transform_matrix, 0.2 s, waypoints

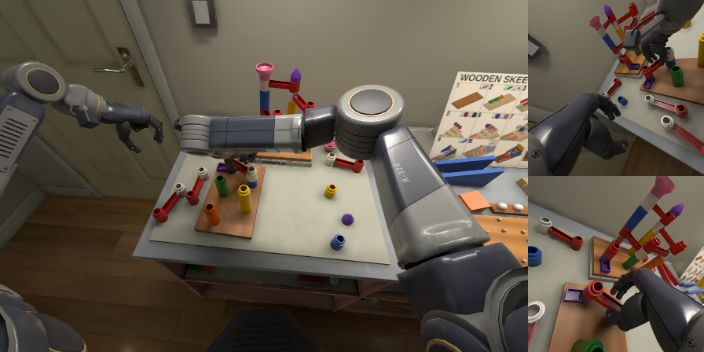R 542 50 912, 3 0 -100, 79 -62 2, 24, tips 16 29 123, 24 69 125, 6 68 124, -10 42 56, -22 42 51. L 561 296 992, 0 0 -100, -71 71 0, 44, tips 14 -17 124, 23 -76 125, 6 -76 125, -10 -41 66, -21 -40 59. Base. Camera 110 -2 1397, 62 -3 -78, -5 -100 0
right matrix: 0.617 0.786 0.029 0.542 0.787 -0.617 -0.002 0.050 0.017 0.024 -1.000 0.912; gripper: 0.024; thumb: 0.016 0.029 0.123; index: 0.024 0.069 0.125; middle: 0.006 0.068 0.124; ring: -0.010 0.042 0.056; little: -0.022 0.042 0.051
left matrix: -0.707 -0.707 -0.001 0.561 -0.707 0.707 0.003 0.296 -0.002 0.003 -1.000 0.992; gripper: 0.044; thumb: 0.014 -0.017 0.124; index: 0.023 -0.076 0.125; middle: 0.006 -0.076 0.125; ring: -0.010 -0.041 0.066; little: -0.021 -0.040 0.059
base: 0.000 0.000 0.000

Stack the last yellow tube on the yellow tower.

right matrix: 0.589 0.807 0.028 0.540 0.808 -0.589 -0.002 0.038 0.015 0.024 -1.000 0.940; gripper: 0.041; thumb: 0.015 0.019 0.124; index: 0.024 0.075 0.125; middle: 0.006 0.074 0.124; ring: -0.009 0.039 0.061; little: -0.021 0.040 0.057
left matrix: -0.701 -0.713 -0.002 0.568 -0.713 0.701 0.002 0.291 0.000 0.003 -1.000 0.989; gripper: 0.037; thumb: 0.015 -0.021 0.124; index: 0.023 -0.074 0.125; middle: 0.006 -0.074 0.125
